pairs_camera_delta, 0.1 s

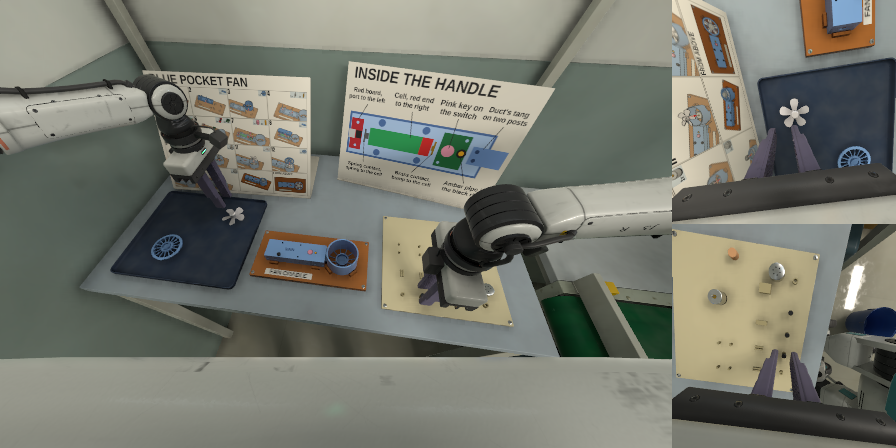R 187 143 466, 0 58 82, -13 81 -57, 22. L -304 -70 600, 0 58 82, -14 81 -57, 28. Base. Head 0 55. Camera 495, 0 -57 -82

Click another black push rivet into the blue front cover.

R: position x=+0 y=+4 z=+6 rotation rx=+0.1 ry=-0.1 rz=+0.0 | L: position x=+0 y=+0 z=+0 rotation rx=+0.0 ry=+0.1 rz=-0.1 | base forward=+0 left=+0 turn_left=+0.0
